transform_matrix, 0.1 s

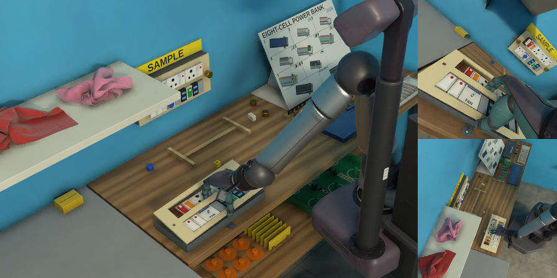R 306 368 57, 17 3 -98, 96 23 18, 73, tips 14 2 125, 24 90 126, 6 90 125, -10 43 56, -22 42 51. Base. Camera -785 955 1148, 73 -38 -57, -50 -87 -5
matrix: -0.228 0.958 0.174 0.306 0.974 0.226 0.030 0.368 -0.010 0.176 -0.984 0.057; gripper: 0.073; thumb: 0.014 0.002 0.125; index: 0.024 0.090 0.126; middle: 0.006 0.090 0.125; ring: -0.010 0.043 0.056; little: -0.022 0.042 0.051
base: 0.000 0.000 0.000

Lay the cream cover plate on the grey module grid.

matrix: -0.232 0.966 0.110 0.307 0.973 0.232 0.019 0.368 -0.007 0.111 -0.994 0.068; gripper: 0.058; thumb: 0.015 0.028 0.124; index: 0.023 0.078 0.126; middle: 0.006 0.078 0.124; little: -0.021 0.041 0.052
